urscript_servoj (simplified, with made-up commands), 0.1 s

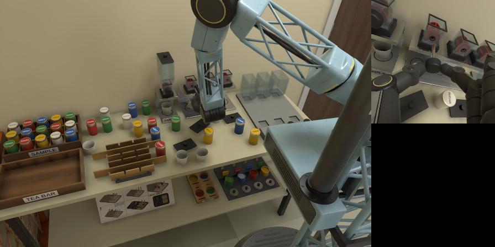R joints -59 58 -16 124 48 -56 78, 655 320 165, 91 -5 -42, 12 -93 35, 24, tips 0 -25 175, 30 103 174, 0 22 177, -30 99 175. Torso joints 609. Base. Camera -402 600 962, 73 -15 -66, -19 -98 1
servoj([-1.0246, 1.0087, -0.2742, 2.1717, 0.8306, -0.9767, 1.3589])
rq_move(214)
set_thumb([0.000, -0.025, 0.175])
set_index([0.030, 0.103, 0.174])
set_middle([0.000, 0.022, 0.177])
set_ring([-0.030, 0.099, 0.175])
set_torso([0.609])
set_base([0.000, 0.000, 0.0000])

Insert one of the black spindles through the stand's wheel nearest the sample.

servoj([-1.0237, 1.0208, -0.2698, 2.1614, 0.8298, -0.9983, 1.3755])
rq_move(239)
set_thumb([0.000, -0.015, 0.172])
set_index([0.030, 0.109, 0.170])
set_middle([0.000, 0.007, 0.172])
set_ring([-0.030, 0.098, 0.175])
set_base([0.000, 0.000, -0.0001])
